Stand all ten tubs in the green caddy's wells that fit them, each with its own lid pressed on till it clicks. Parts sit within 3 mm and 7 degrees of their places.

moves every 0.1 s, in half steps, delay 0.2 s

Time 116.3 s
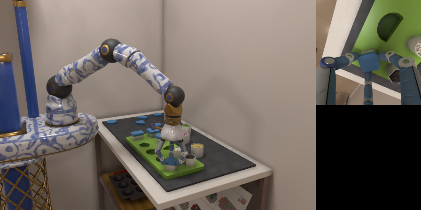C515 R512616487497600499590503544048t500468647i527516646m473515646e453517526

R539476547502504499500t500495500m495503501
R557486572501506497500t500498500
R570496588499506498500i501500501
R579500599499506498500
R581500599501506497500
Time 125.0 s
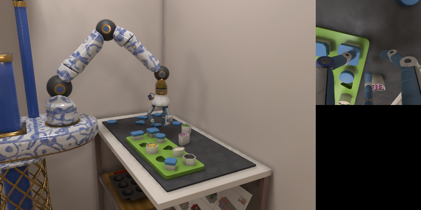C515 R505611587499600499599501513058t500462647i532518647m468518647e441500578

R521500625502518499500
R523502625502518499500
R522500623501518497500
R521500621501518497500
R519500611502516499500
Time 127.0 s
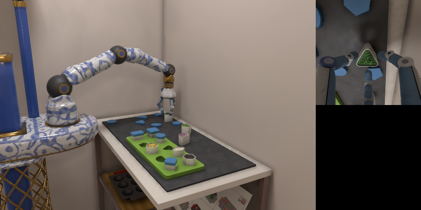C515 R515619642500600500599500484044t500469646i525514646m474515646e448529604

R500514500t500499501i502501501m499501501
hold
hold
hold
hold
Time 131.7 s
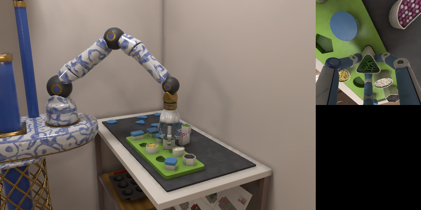C515 R512618533499600501584502446031t500476647i520512646m479512646e452507557

R500514500
R500512500
R500508500
hold
hold
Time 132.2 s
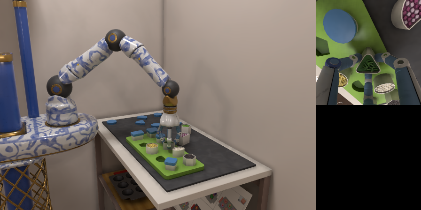C515 R512621533499600501584501446032t500476647i520512647m479512646e453509557

R500500500t500507498i492494497m508495497
Rt500499500i499500500m501500500
R500498500i501500500m499500500
R500496500t500499500i501501500m499501500
R500486500t500499500i501501500m498501500
R501472502t500498500i502501500
R505460511500496500500t500491500i508504500m493504500
R509454522500492500500t500491500i509505500m493504500
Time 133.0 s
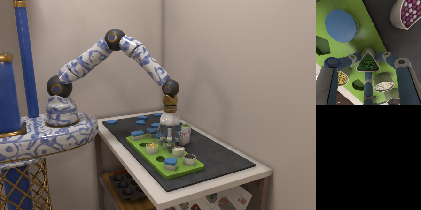C515 R512617533499600501584501446039t500472647i523513647m476514647e452507557

R520468544500488500500
R530484568500482500500
R541496589500474500500
R546500602500470500500
R546502609500468500500
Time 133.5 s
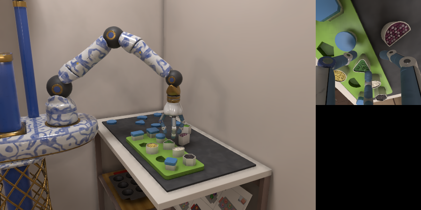C515 R520611549499600501592501461055t500464647i531518647m470518647e451507563

R547500610499468498500
R549500610499468498500
R547500606501468497500
R544500597501470497500
R535500581501476497500
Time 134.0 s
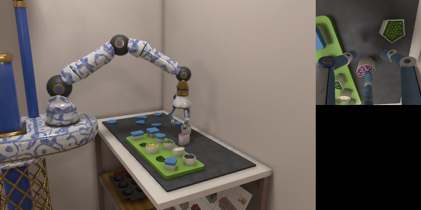C515 R531611576499600500599501487055t500464647i531518647m469518647e457517573

R526500559502484499500
R516500534502490499500
R509500516
R502500506499498498500
hold
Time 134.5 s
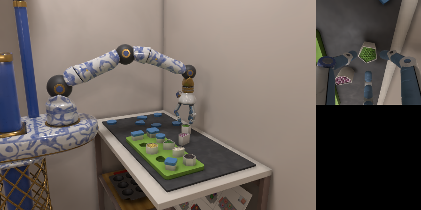C515 R538611589500600500600500501055t500464647i531518647m469518647e460526578

hold
R499508498
R499518498
R499526498
R499530498
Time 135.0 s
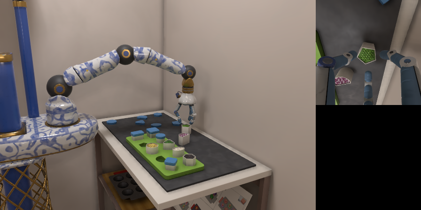C515 R538613589500600500600500502055t500464647i531518647m469518647e461527578

R499530498
R500526500502498499500
R500520500
R500514500500500500500
hold
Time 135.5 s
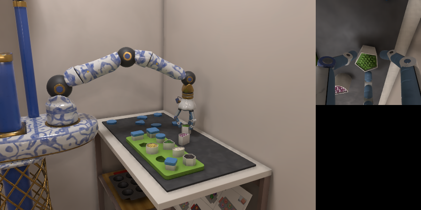C515 R537620589500600501600500503055t500464647i531518647m469518647e462530578

hold
hold
hold
R499502498t500504500i497498500m502499500
R501504497t500506500i495497500m504498500
Rt500506500i495497500
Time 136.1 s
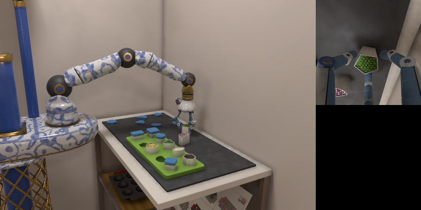C515 R538621589500600500600500502054t500465647i531518647m470517647e462530578

R500502500i495497499m504498500
Rt500500499i495497499m504497500
R499498498i499499499m504497500
R496486495t500505499i496497499m503498499
R487470490500498500500t500512497i490494496m509495496e488470503
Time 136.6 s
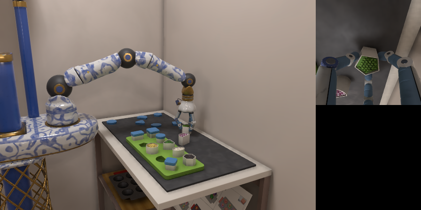C515 R538622589500600500600500502044t500469647i526515647m474514647e462530578

R470448475500492500500t500516495i484491493m514492493e472440496
R453430459500488500500t500515495i483489493m515490493e459414484
R434432438501484502500i484489493e448404474
R420450427501482502500e443408467
R414472423499480503500i485489493e444420462
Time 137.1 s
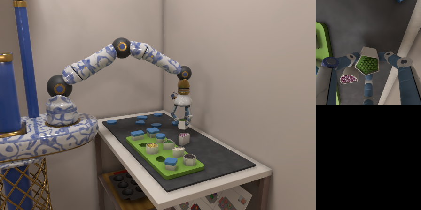C515 R528608580501600501599499510041t500471647i524515646m476514646e454513575

R411488420499478503500
R411498420499478503500
R410500418499478503500
R411498420499480503500
R414498421499480503500
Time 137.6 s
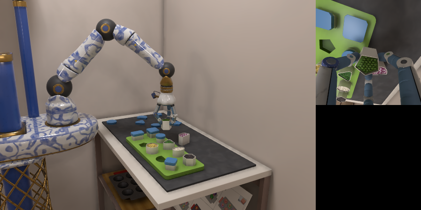C515 R505605559501600501596499529041t500471647i524515646m476514646e439495564

R421500428499480503500
R432500439499484503500i486488494
R452500457499490503500
R472498473499494503500
R487500488
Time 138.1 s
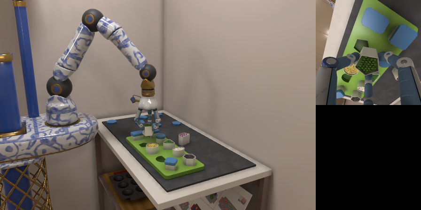C515 R486605542500600500590500543041t500471647i524515646m476514646e428487556

R496500495
hold
hold
R500512500501500502500i486488493m513490494
R500526500
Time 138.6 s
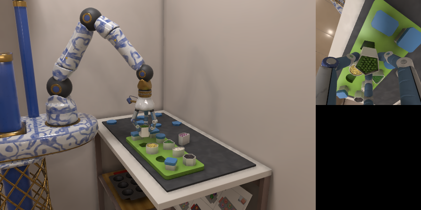C515 R485605541499600500590501544041t500471647i524514646m476514646e428487555

R501540502501500502500
R499544503501500502500
R500536500
R500526500
R500518500
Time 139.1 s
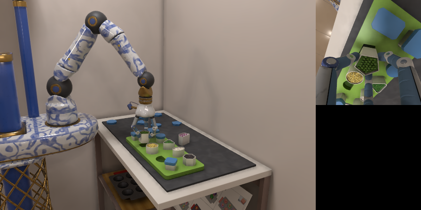C515 R485615541497600501590502544041t500471647i525514646m476514646e435491555

R500516500
R500514500i486487493m512489494
R500514500
R500514500
R500512500
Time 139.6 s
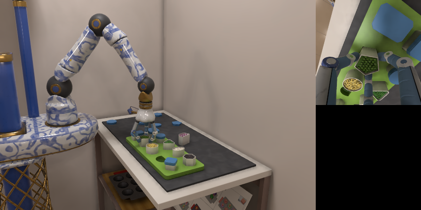C515 R485620541498600501590502544041t500471647i525514646m476514646e438493554

R500508500
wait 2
Rt500512496i490490495m509492496
R500498500t500504499i496497499m503497499
Rt500499500i501500500m499500500
R500496500t500499500i501501500m499501500
R500484500t500499500i502501500m499501500
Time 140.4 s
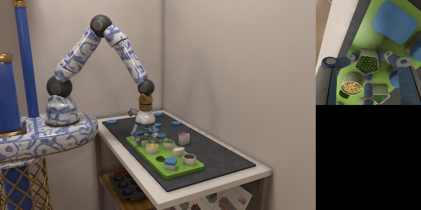C515 R485621541498600501590502544043t500469647i525515647m475514646e439494554

R499470503t500498500i502501500m498501500
R496458512500496500500t500497500i503501500m497501500
R496456528500490500500m498501500
R493470557500482500500
R492486585500476500500t500500499m499501500
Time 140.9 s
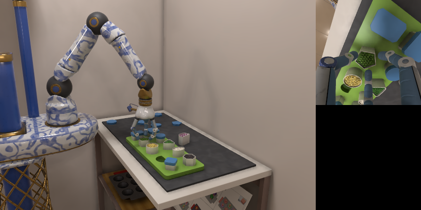C515 R484612545498600501588501548051t500465647i529516647m472516646e433490556

R487496607500470500500m499501500
R484500621500466500500
R483500623502464499500i500501500m499500500
R484500625502464499500
R486500625502464499500
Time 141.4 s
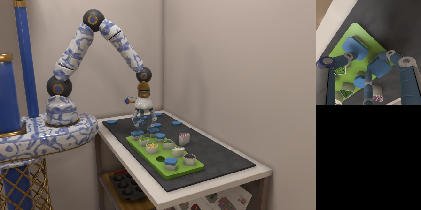C515 R481611572498600500572501569052t500466646i529517647m471517646e428488566

R485500627502464499500
R486498625502464499500
R483498623502464499500
R483500623502464499500
R486500618502466499500
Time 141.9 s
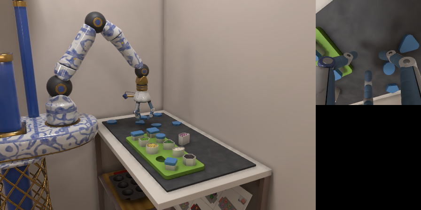C515 R477611605499600499545501589052t500466646i529517647m471517646e428490578

R489502600502472499500
R490504575502480499500
R494510543502488499500
R498514520502494499500
R500510506
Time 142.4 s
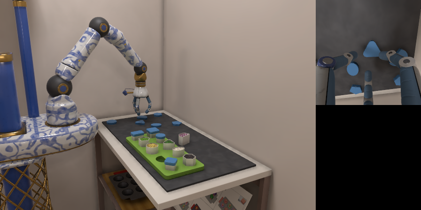C515 R474612628500600500524501597052t500466646i529517647m471517646e430496588

hold
hold
hold
R498514501
R498528501500498500500
R498536501
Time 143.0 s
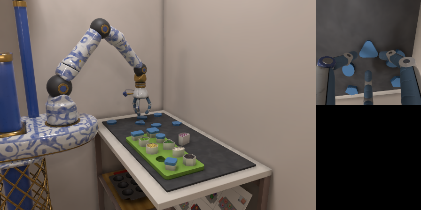C515 R474614629500600500523500597052t500466646i529517647m471517646e431497589

R499540503
R498540501
R498538501
R500528500
R500518500
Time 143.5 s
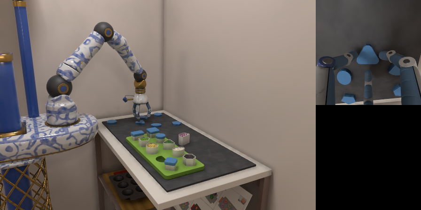C515 R474625630500600500522500597052t500466646i529517647m471517646e435502592

R500510500
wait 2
Rt500501500i499499500
Rt500504500i496497500m504498500
hold
Rt500504500i496497500
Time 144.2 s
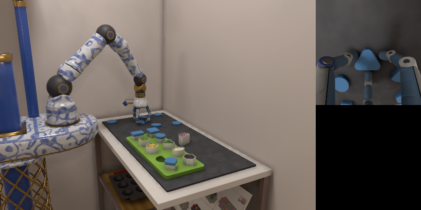C515 R474627630500600500522500597051t500466646i529517647m471516646e436503593

Rt500504500i495497500m504498500
Rt500504500
Rt500505500i495497500m504498500
Rt500501500i498499499m501499500
Rt500507497i489494495m510494496
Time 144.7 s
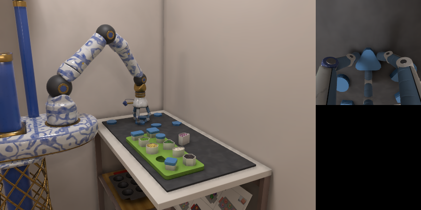C515 R474627630500600500522500597040t500472647i525514647m476515647e436503593

Rt500514494i481489490m518489491
Rt500518493i478487489m522487489
R502490495t500517493
R505474487i479488490e485482491
R512448467500498500500
R522422443500496500500
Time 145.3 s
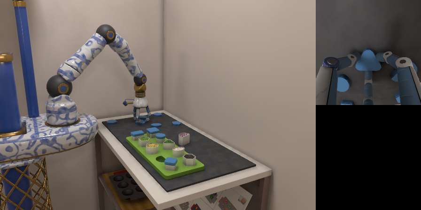C515 R474626629500600500523500597037t500473646i523513646m477514646e434502592

R534410415500496500500
R541410395500494500500
R546430384498494501500
R547456382498494501500
R549480381498494501500
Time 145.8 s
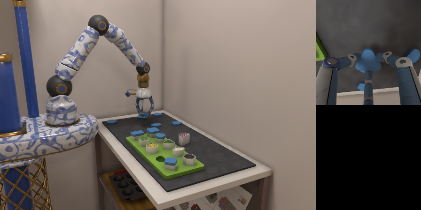C515 R482606609501600501518499598037t500473646i523513646m477514646e428490575

R547494382498494501500
R548498383500494500500
R548500383500494500500
R545500382498494501500
R546500384498494501500
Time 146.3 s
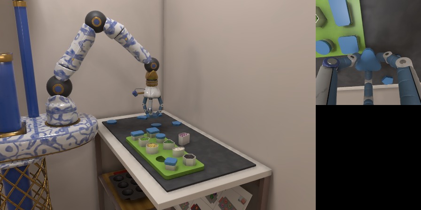C515 R494602578500600501513499599037t500473646i523513646m477514646e432490562

R546500384499494498500
R548500383499494498500
R544500391
R538500402498496501500
R528500426497496499500m520487490
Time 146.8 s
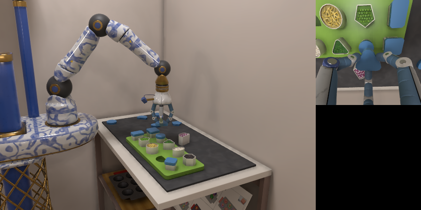C515 R508602545500600501507499600037t500473646i523513646m477514646e440495549

R518500454499496498500
R508500477
hold
hold
R501500502
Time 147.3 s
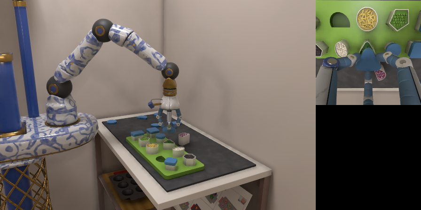C515 R512602533500600500504500600037t500473646i523513646m477513646e443499544

hold
R500510500
R500526500497500499500
R500540500497498499500
R498548501i480489491m521487489
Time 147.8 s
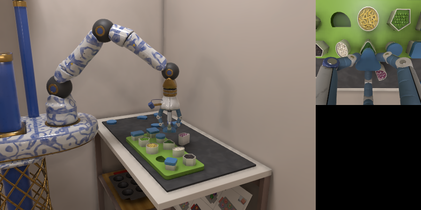C515 R512603533500600500504500600037t500473646i523513646m477513646e444499544

R499542498
R499532498
R500520500
R500516500
R500512500
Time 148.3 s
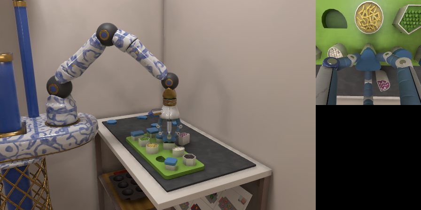C515 R512614533500600499504501600037t500473646i523513646m477513646e448503543

R500510500
hold
R500502500
hold
hold
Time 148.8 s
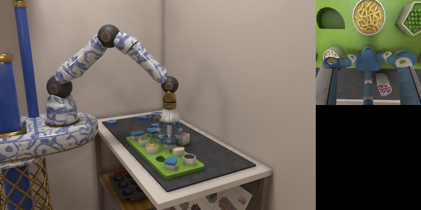C515 R512617533500600499504501600037t500473646i523513646m477513646e448504543

R500506500
R500512500
R500516500
R498520501
R498520501
Ri479488489m521488490
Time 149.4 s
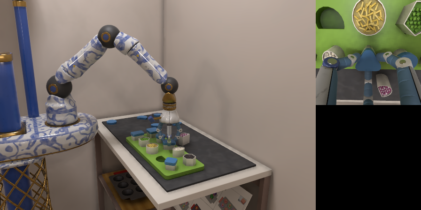C515 R512618533501600499504501600037t500474646i523513646m477513646e449505543

R500508500
R500500500
R500500500
hold
hold
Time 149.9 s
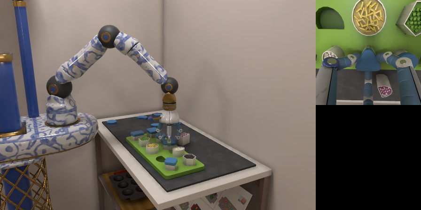C515 R512617533500600499504501600038t500473646i523513646m476514646e449505543

R500500500t500510497i487492495m513493495
Rt500502499i498499499m502499499
R500498500t500499500i501500500m499500500
R501496502t500499500i501501500m499501500
R500486504t500498500i501501500m499501500
R502474510498502501500t500498500i502501500m498501500
R503470529500506500500t500493500i506504500m494503500
R509476555500508500500t500492500i508504500m493504500
R514488583500512500500
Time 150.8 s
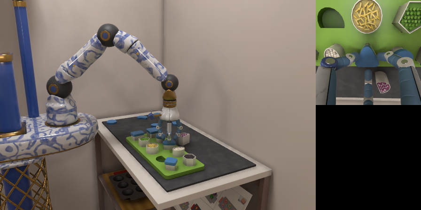C515 R513613536500600499506501600047t500468646i527516646m473515646e447503545

R517496605500518500500t500497500
R519500620501520502500m498501500
R520500624500520500500
R520500624502520499500
R519498622502522499500
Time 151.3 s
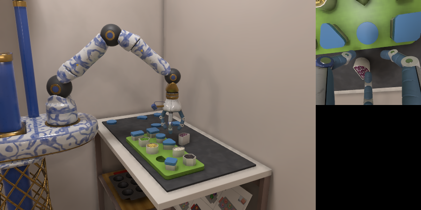C515 R518611566500600499523501597060t500462646i533519646m467519646e450504559

R519500622502522499500
R520500624502520499500e511534569
R520500624502520499500
R519500622502520499500
R520500619501520497500
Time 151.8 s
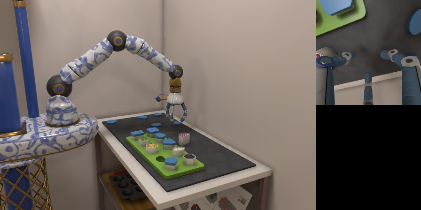C515 R523611599499600500541501591060t500462646i533519646m466519646e453513577

R521500615501518497500
R516502597502516499500
R511506573502512499500
R507512543502508499500
R504514520
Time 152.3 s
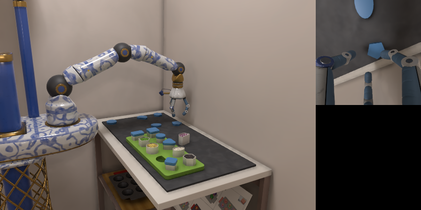C515 R527612623500600500553500585060t500462646i533519646m466519646e456527590

R502510506
hold
hold
hold
hold
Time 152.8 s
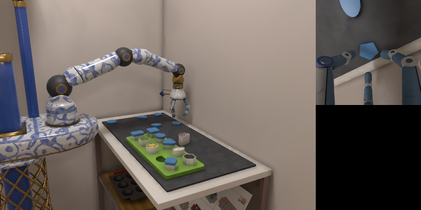C515 R527614626500600500555500584060t500462646i533519646m466519646e456530592

R500512500
R500526500
R500536500
R500540500499500498500
R500540500
R500536500
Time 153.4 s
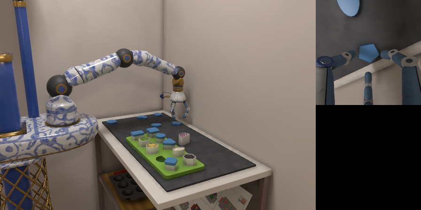C515 R527621626500600500555500584060t500462646i533519646m466519646e457533592

R500528500
R500520500
R500510500500500500500
R500502500
hold
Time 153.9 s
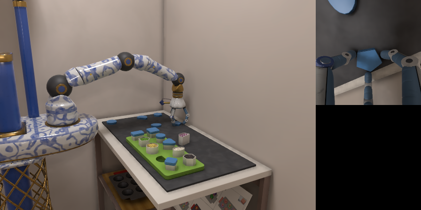C515 R527627626500600500555500584060t500462646i533519646m466519646e458537593

Ri501501501
Rt500502500i499500501m501500501
Rt500505500i496498500m504498500
Ri496498500m504498500
Rt500505500i496498500m505498500
Rt500505500i496498500m504498500
Rt500505500i496498500m504498500
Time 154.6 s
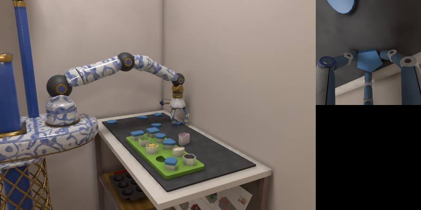C515 R527627626500600500555500584052t500468646i531518647m470517647e458537593

Rt500499500i499500500m504497500
Rt500505499i492495498m507496498
Rt500512496i483490494m515491494
Rt500518493i476486490m521488490
R499500498
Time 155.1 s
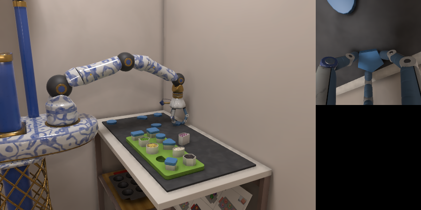C515 R527627626500600500555500584046t500471646i530517646m474514646e458537593

R498490494i476486490m519491492
R495476487
R485450469500496500500
R473426450500494500500m520492492
R462412427500492500500
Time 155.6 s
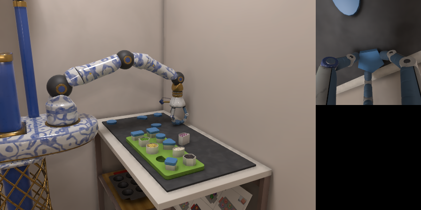C515 R525620621501600500553499585045t500472646i530517646m474514645e457530591

R452412409498490501500
R448428398499488503500i477486490
R446450395499488503500
R448472394499488503500
R447488396497488503500
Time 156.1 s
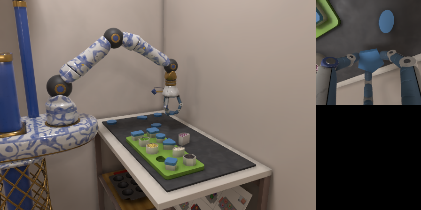C515 R514603599501600501546499589045t500472646i530517646m475514645e444503577

R446498395497488503500
R447500396498488501500
R446500395498488501500
R447498396499488503500
R449498396499488503500m520493492
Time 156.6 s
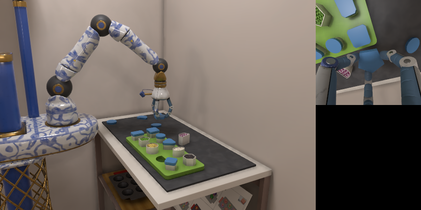C515 R500602572501600500535500593045t500472646i530517646m475514645e434491563

R450500397498488501500
R451500407498488501500
R459498422499490503500
R473498444499494503500
R484500466
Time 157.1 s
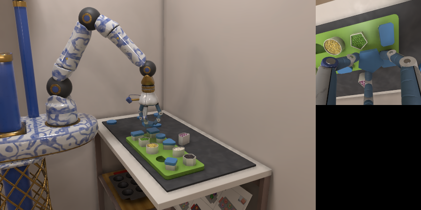C515 R487602546501600499525500597045t500472646i530517646m475515645e426486553

R491500484500498500500
R498500494
R499500498498500501500
R500500500
hold
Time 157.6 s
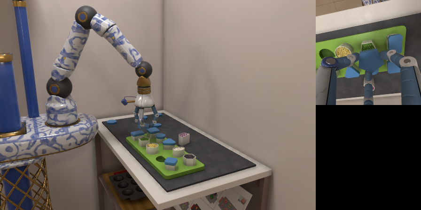C515 R485602541501600499524501597045t500472646i530517646m475515645e424485551

R500502500
R501514497501500502500
R501528493502502506500
R501542493
R500548494502500504500
